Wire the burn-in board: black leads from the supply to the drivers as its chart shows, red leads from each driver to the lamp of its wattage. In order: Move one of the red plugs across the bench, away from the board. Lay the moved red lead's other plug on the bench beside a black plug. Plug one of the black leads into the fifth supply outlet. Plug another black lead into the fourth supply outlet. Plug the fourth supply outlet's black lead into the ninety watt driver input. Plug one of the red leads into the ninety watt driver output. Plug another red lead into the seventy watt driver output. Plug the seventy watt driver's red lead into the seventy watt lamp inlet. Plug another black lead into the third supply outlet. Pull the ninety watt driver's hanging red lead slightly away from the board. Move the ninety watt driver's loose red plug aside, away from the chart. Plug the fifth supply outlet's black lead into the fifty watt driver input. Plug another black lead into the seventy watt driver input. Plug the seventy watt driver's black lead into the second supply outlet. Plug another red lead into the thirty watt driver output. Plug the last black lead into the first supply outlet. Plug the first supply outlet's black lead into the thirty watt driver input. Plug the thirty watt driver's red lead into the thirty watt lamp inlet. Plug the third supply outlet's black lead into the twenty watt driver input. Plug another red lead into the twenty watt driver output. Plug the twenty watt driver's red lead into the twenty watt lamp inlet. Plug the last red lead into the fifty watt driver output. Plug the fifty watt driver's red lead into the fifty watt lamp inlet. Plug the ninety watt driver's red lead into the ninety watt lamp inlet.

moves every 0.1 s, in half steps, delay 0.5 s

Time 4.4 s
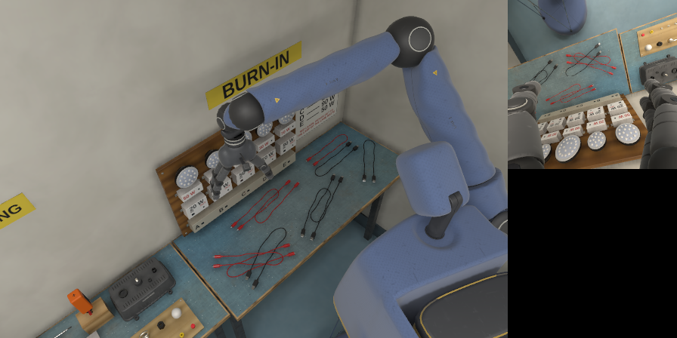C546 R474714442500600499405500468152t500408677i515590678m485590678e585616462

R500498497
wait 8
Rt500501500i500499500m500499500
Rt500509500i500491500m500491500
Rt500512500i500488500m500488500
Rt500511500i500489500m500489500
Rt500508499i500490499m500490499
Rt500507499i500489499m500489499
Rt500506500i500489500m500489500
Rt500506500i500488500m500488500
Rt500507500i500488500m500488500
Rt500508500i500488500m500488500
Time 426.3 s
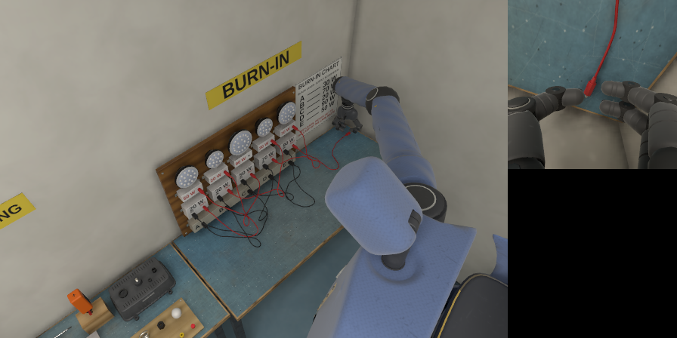C546 R601843639509599508414503552022t500477659i515521660m485522660e601712527

R503532489
R503522491
R501514490
R503508489
Ri500502503
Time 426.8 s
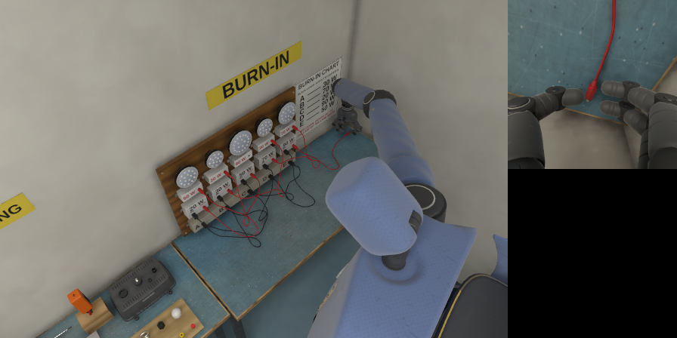C546 R601848638510599507420504560022t500477659i515521660m485522660e596720526

hold
hold
Rt500505500i500495503m500495500
R503508489i500493502
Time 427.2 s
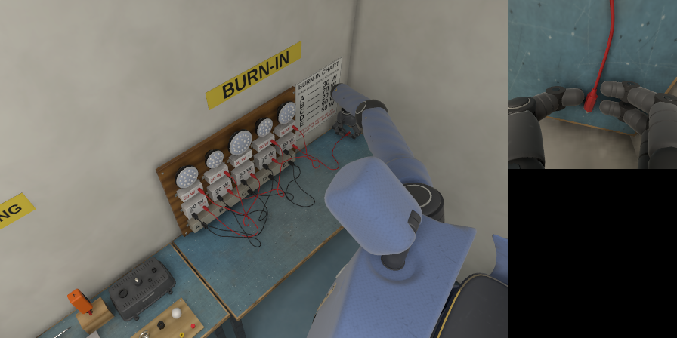C546 R601853638509599507421503562021t500477659i515520658m485522660e592726525

Ri500498502
R505508486500500497500t500503500i500498502m500495500
Ri500498503
Rt500502501i500498503m500496500
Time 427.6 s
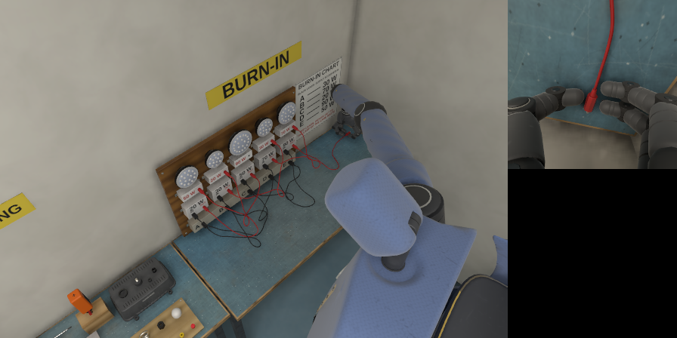C546 R601853638509599507421503562018t500479658i515519658m485520660e592726525

Rt500498501m500501500
Rm500501500
hold
Ri500498503
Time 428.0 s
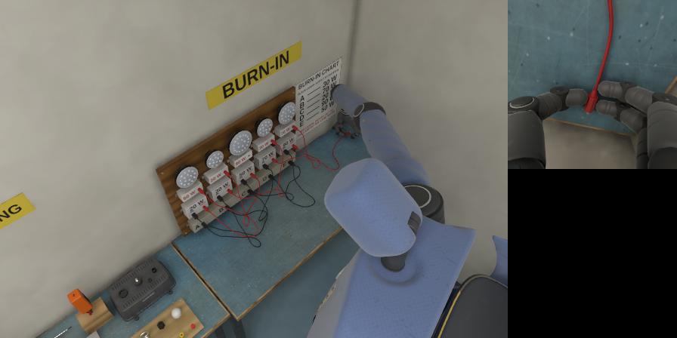C546 R601853638509599507422503562011t500483658i515517657m485515660e591727525

hold
hold
R504504487
R504500487t500501500i500501502m500498499
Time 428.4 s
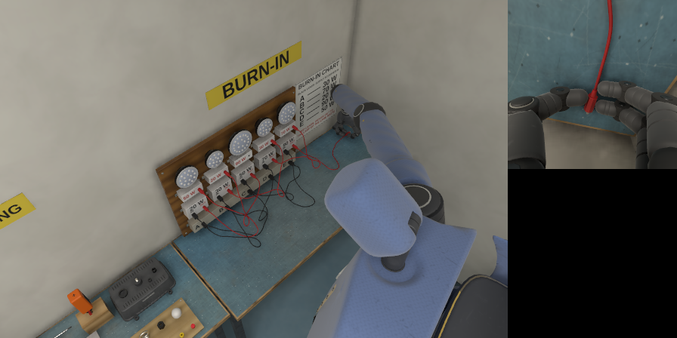C546 R601853638508599507422503562011t500482658i515516657m485516660e591727525

R505496486t500506498i500499501m500495498
R505488483t500510495i500495499m500492496
R502468477t500511494i500493498m500491496
R501444473501496499500t500510495i500492498m500491496
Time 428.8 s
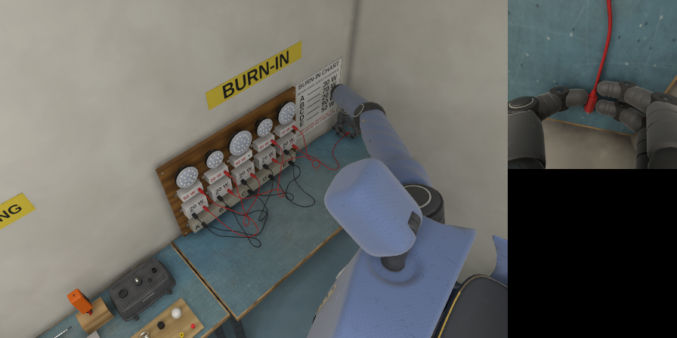C546 R601853638508599507422503562011t500482658i515515658m485516660e591727525

R499420466500492500500t500508496i500494498
R499412460500490500500
R494410455499488499500t500509495i500493497m500490496
R492412448497486500500t500510494m500490495
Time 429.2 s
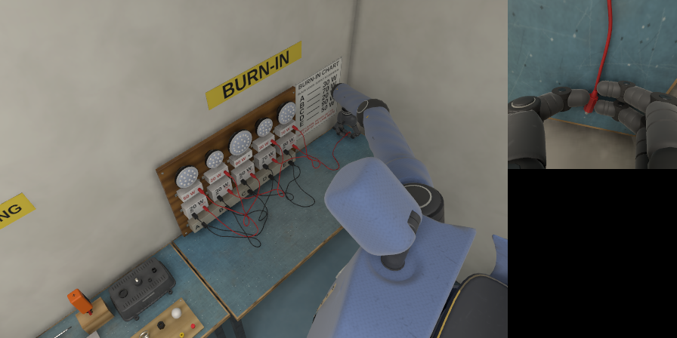C546 R601849636510599507421503562006t500486657i515514658m485514659e598720526

R486414439497484500500
R483412425497482500500t500511494i500492496m500489495
R477412411497478500500
R474418403497474500500
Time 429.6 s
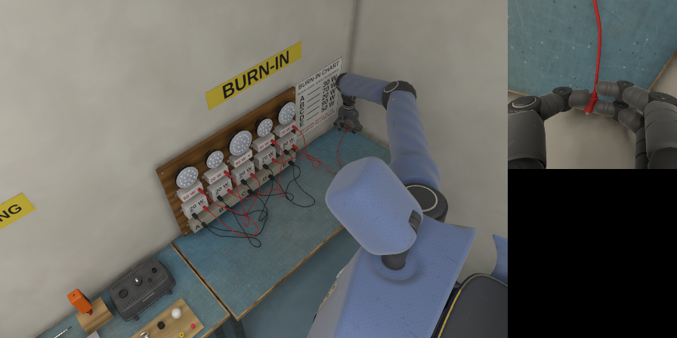C546 R600834630509599509417503556005t500486657i515514659m485513660e619702524

R471426397497472500500
R468432394496472499500
R467436393496472499500
R464438393494470500500
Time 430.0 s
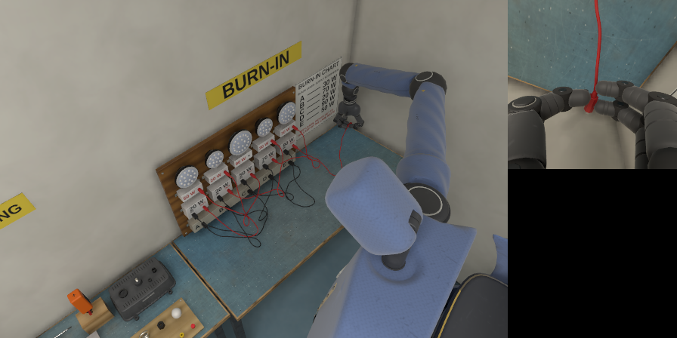C546 R595814613508599511410503543005t500486658i515513659m485513660e641693518

R466444400494472500500
R472458426497480500500
R481474451497486500500
R490488473
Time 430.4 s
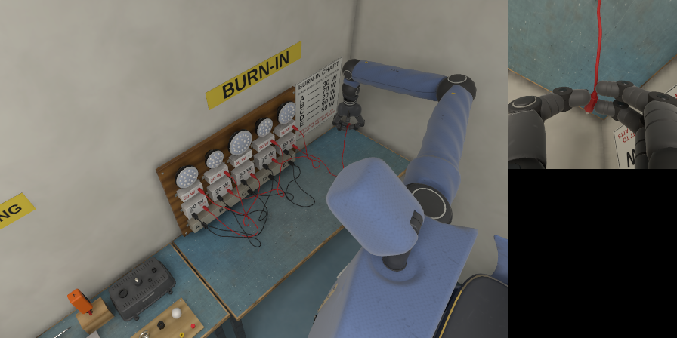C546 R590802595506599512403503526005t500486658i515513659m485513660e658694509

hold
Rt500507496i500495498m500492496
hold
hold
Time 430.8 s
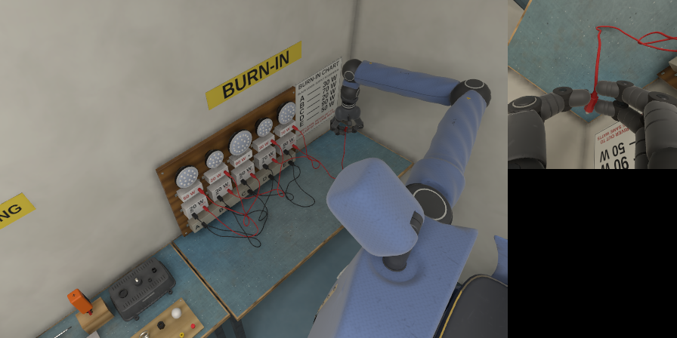C546 R584793579504599513401503510005t500486658i515513659m485513660e665695504

hold
hold
R499496496
hold
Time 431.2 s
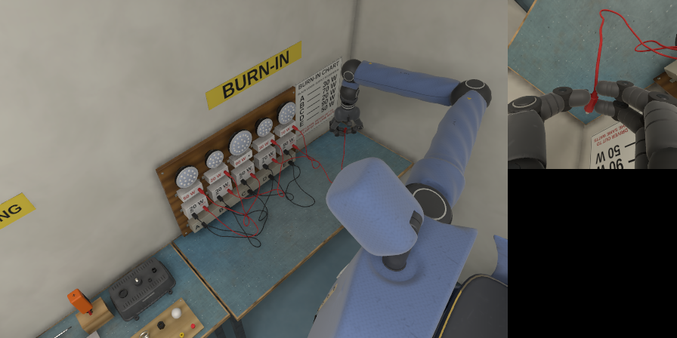C546 R583793579504599511401503510005t500486658i515514660m485513660e665695505

R499496496
hold
hold
hold
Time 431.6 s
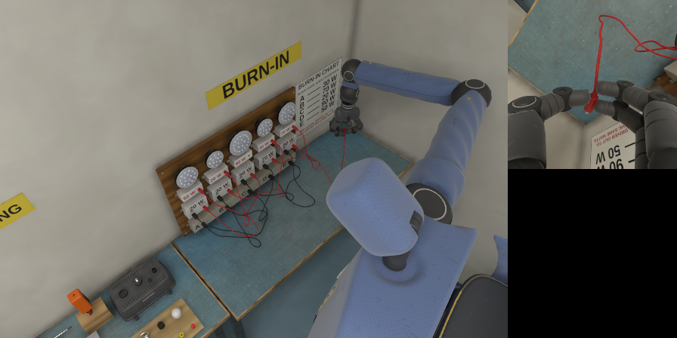C546 R583793578504599511401503510005t500486658i515514660m485513660e665695505

hold
hold
hold
hold
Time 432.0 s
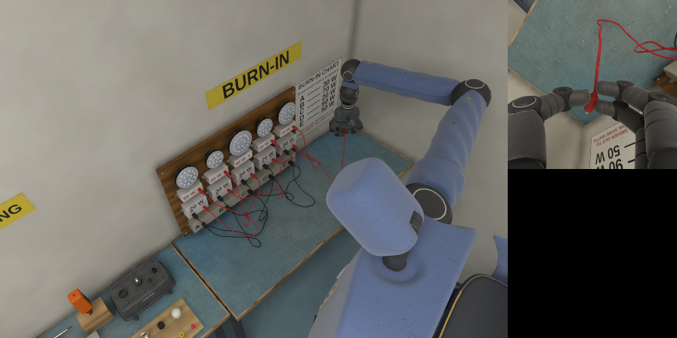C546 R583793578504599511401503510005t500486658i515514660m485513660e665695505

hold
hold
hold
hold
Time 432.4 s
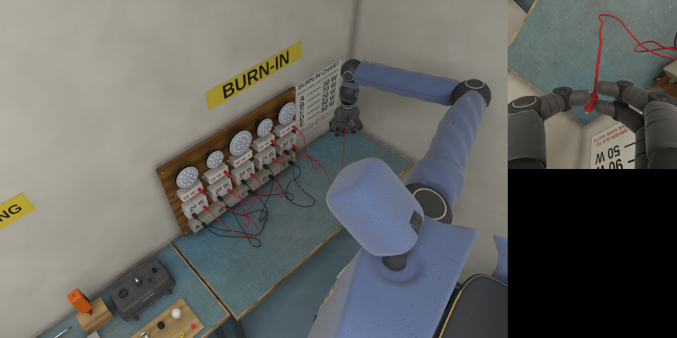C546 R583793578504599511401503510005t500486658i515514660m485513660e665695505

hold
hold
hold
hold
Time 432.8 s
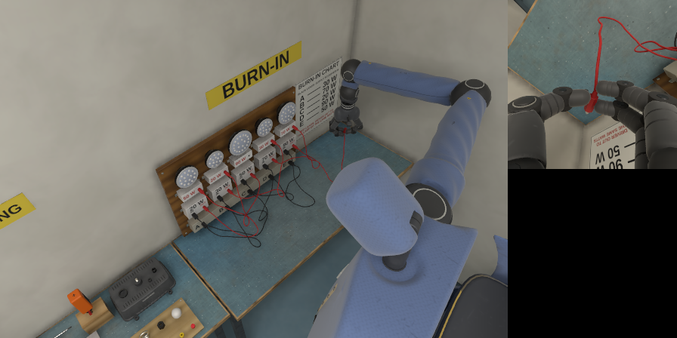C546 R583793578504599511401503510005t500486658i515514660m485513660e665695505

hold
hold
hold
hold
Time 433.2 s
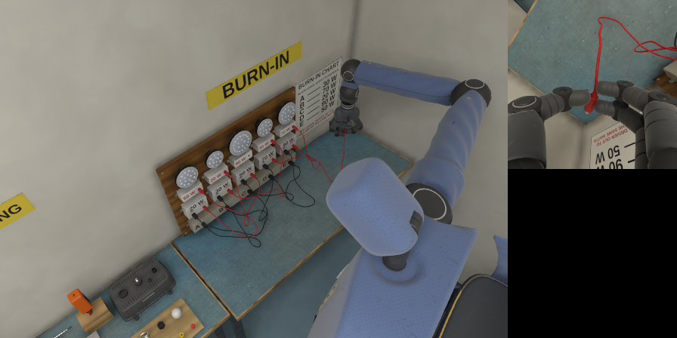C546 R583793578504599511401503510005t500486658i515514660m485513660e665695505

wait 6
R500488497e497490503
R500472497e497474503
R500454497e497458503
R500444494e497452503
R500438494e497452503
R500442497e497454503
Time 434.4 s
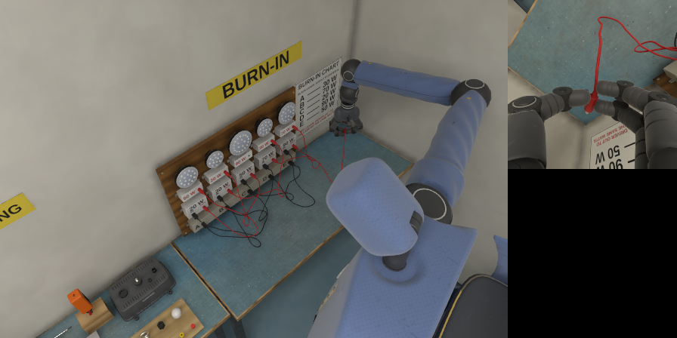C546 R583793578504599511401503510005t500486658i515514660m485513660e665694505

R500452497e494456503
R500456497e494456503
R501456496e497456503
R501462496e497456503
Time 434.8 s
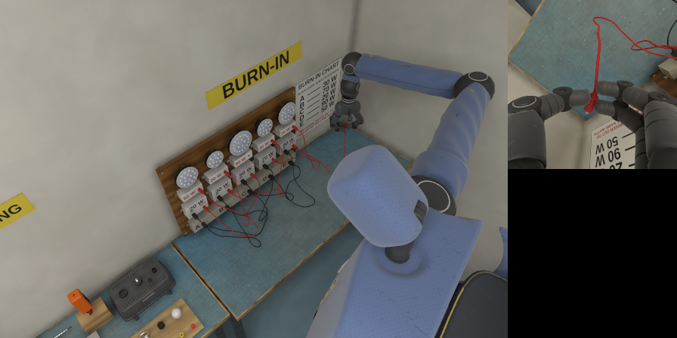C546 R583782578504599511400503509005t500486658i515514660m485513660e665685505

R501476496e496470501
hold
hold
R500496497
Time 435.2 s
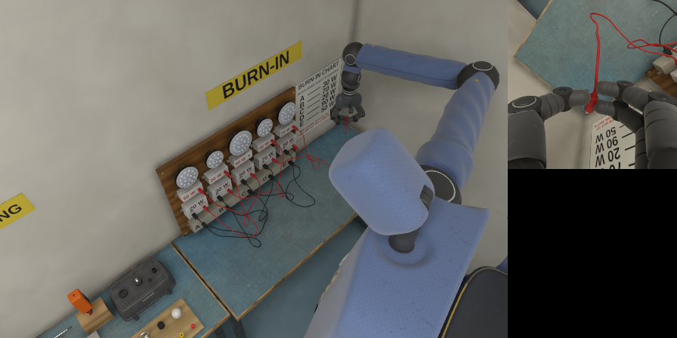C546 R583773578504599511401503510005t500486658i515514660m485513660e665676505

hold
hold
R494496489504498504500
R487498482510498510500
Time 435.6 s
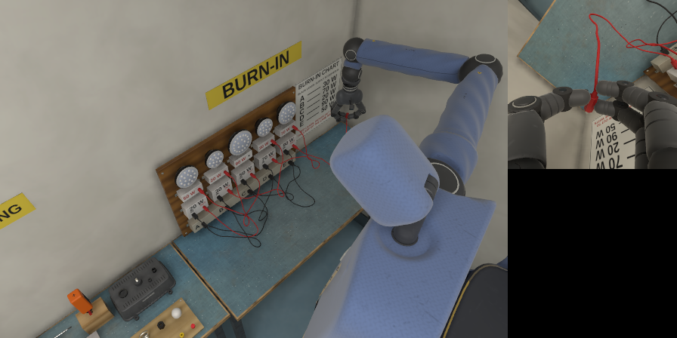C546 R583771578504599511401503510005t500486658i515514660m485513660e664672505

R478498468512498511500t500508496i500494497m500491496
R465498455512496511500
R449500440511490508500m500492496e520514483
R439502427509484506500e510510490
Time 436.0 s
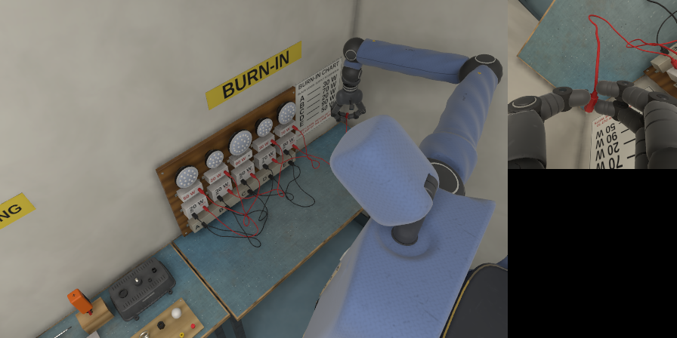C546 R583771578503599512400502509005t500486658i515514660m485513660e666673504

R428502419506478503500e494504500
R421500412503474500500
R419502408503472497500t500509495i500493496m500491495
R419504408501468496500t500510495i500492496m500490495
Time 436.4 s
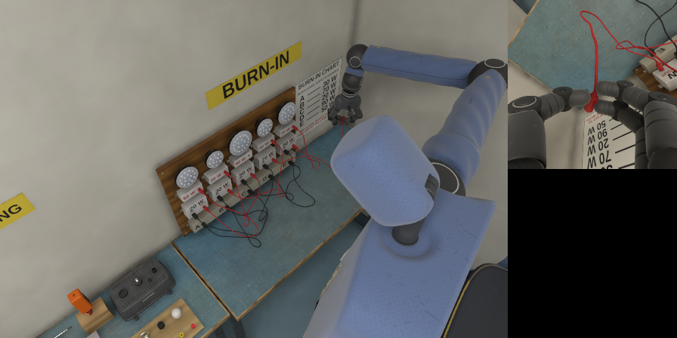C546 R575771570496598521400495505005t500486658i515514660m485513660e671675500

R418502412501466499500t500511494m500489495
R416502414501466499500
R415502415501466496500
R411502417501464496500t500510495e426474539
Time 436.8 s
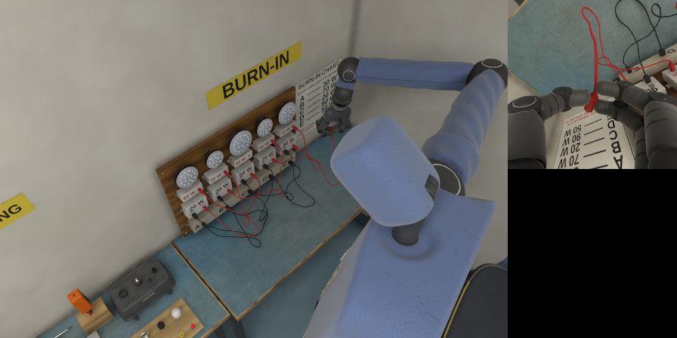C546 R557773551493597524401496485005t500486658i515514660m485513660e667674503

R408502422501464496500t500510494e420470540
R405502428501464496500t500509495i500493496m500490495e412472540
R400506437498464493500e396472541
R396508447496466493500e379474539
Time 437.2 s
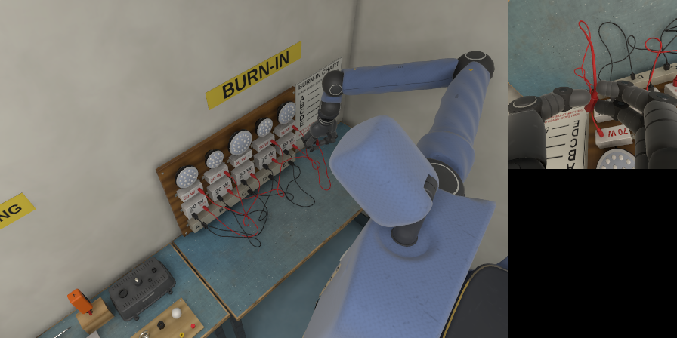C546 R540774534490597523408499461005t500486658i515514660m485513660e655670511

R395508462494470492500t500511494i500492496m500489495e376472533
R392510476493472493500i500491495m500488494
R397512498491476492500t500510495i500492496m500489495
R403514517491478492500t500511493i500491495m500488494
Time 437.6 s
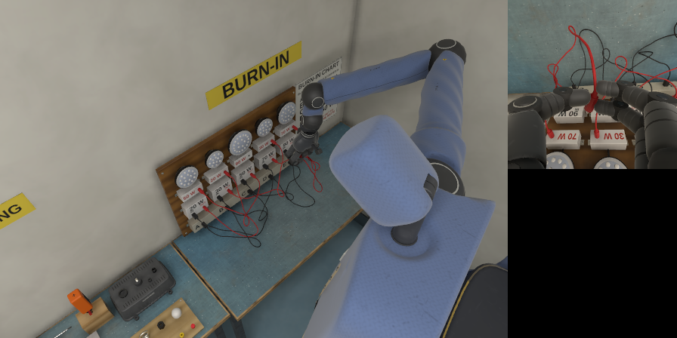C546 R519776520488597521421503439005t500486658i515514660m485513661e633663520

R417512534493484493500t500510494i500492496m500489495
R433512541494488494500t500511493i500491495m500488494e431500505
R446508539e445498502
R461506532
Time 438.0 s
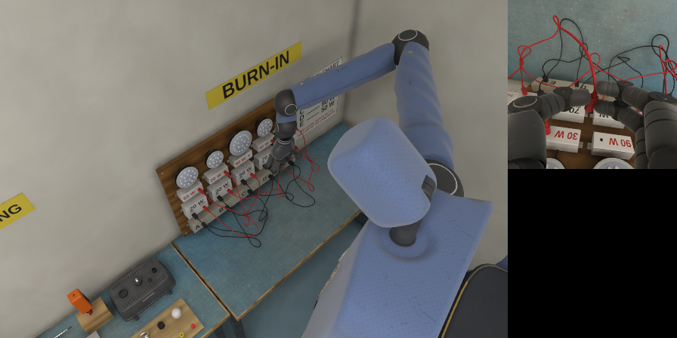C546 R500779517491599514433504426005t500486658i515513660m485513661e606658526

R475504520
R485500513
Rt500508496i500494497m500491496
hold
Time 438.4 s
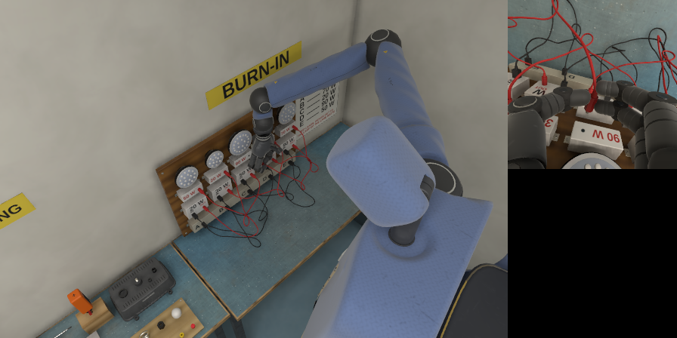C546 R484782526494599509440504420005t500486658i515513660m485513661e590657528

hold
hold
hold
hold
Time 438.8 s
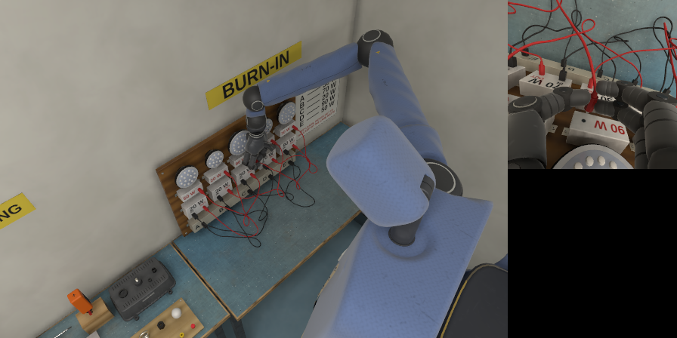C546 R481783529494599509440504420005t500486658i515513660m485513661e586657528

hold
R499496504506496506500
R495498511510492510500
R493498513509494508500t500509495
R490498507t500508496
R492498506
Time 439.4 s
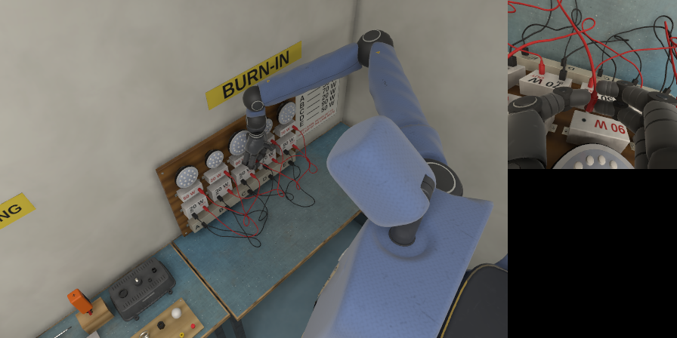C546 R481783529494599510440504420005t500486658i515514660m485513661e586657528

R493500504
R493498504
R494498503
R496496501
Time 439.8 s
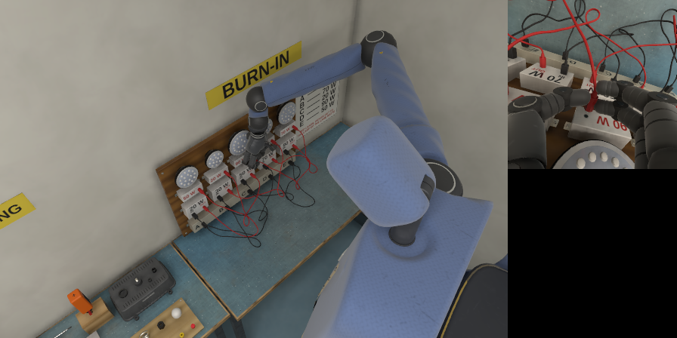C546 R479783531488598514442505418005t500486658i515514660m485513661e589658528

R497496500
R497496500t500510495i500493496m500490495
Rt500511494i500492495m500489494
Rt500512493i500491495m500488494
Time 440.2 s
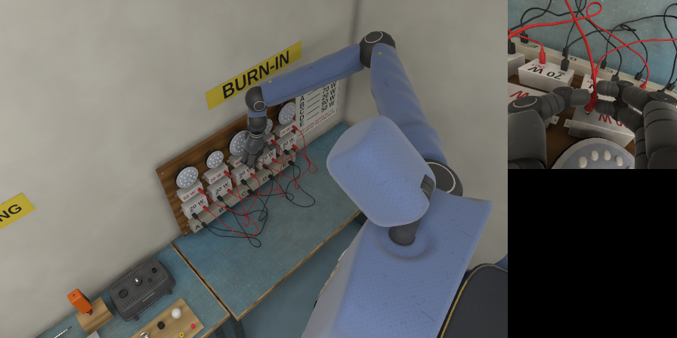C546 R478784533488598514442505418005t500486658i515513660m485513661e588659528

hold
hold
R497496500t500513492i500490494m500486493
R494496503t500514492i500489494
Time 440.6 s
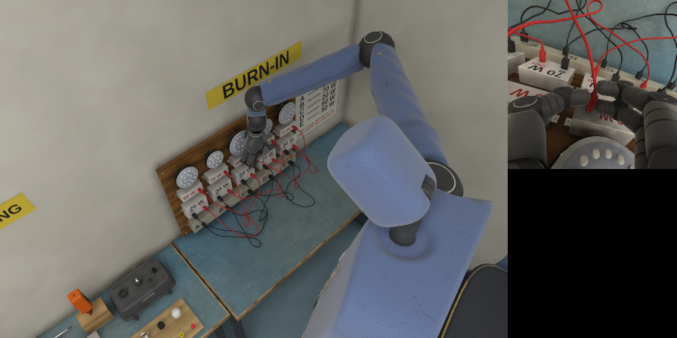C546 R478784533488598514443505418005t500486658i515514660m485514661e587659528

R492496506
R490496507
R487496510
R486496512
R489498509
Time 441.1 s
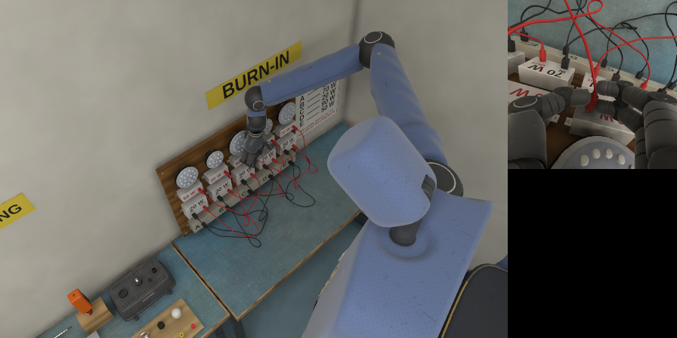C546 R477784534488598514443505418004t500487658i515513660m485514661e587659528

R492496506
R494496503e500496500
R499496499
R501496496
